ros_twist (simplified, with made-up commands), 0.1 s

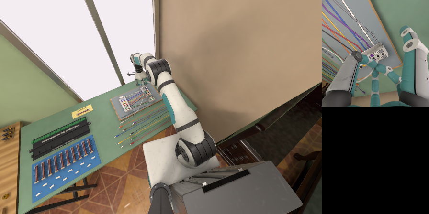R 727 113 71, -13 -4 -99, 30 -95 0, 2, tips 0 -8 132, 89 -29 145, 6 6 131, -7 8 134, -89 -29 145. Base. Camera 9 167 832, 50 -16 -85, -29 -96 0

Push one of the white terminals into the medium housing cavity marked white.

twist: {linear: {x: 0.001, y: 0.004, z: -0.030}, angular: {x: 0.00, y: 0.00, z: 0.00}}
gripper: {position: 0.000}
thumb: {thumb_x: 0.000, thumb_y: 0.000, thumb_z: 0.000}
index: {index_x: 0.000, index_y: 0.000, index_z: 0.000}
middle: {middle_x: 0.000, middle_y: 0.000, middle_z: 0.000}
ring: {ring_x: 0.000, ring_y: 0.000, ring_z: 0.000}
little: {little_x: 0.000, little_y: 0.000, little_z: 0.000}
cmd_vel: {linear: {x: 0.000, y: 0.000}, angular: {z: 0.00}}
